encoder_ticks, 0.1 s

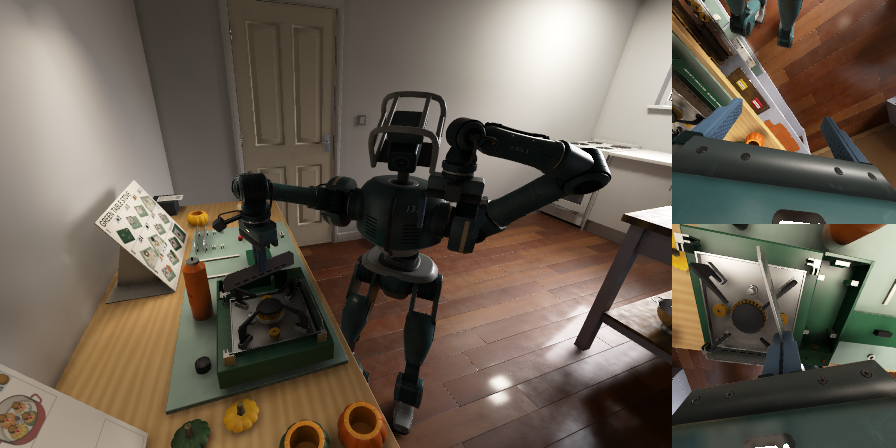R joints 109 47 -87 92 -76 107 71, 471 -245 196, 0 0 -100, -40 -91 0, 2. L joints 155 42 -110 106 142 -102 62, 309 171 327, 0 0 -100, 0 100 0, 110. Torso joints 313. Base. Camera 991 194 618, -83 -37 -42, -42 91 2
3288,2581,1063,3091,1184,3265,2857,2,3809,2520,796,3258,3660,887,2751,110,313,0,0,2048

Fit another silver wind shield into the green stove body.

3329,2472,995,2972,1209,3224,2911,0,3809,2521,795,3259,3660,888,2751,110,314,0,0,2048
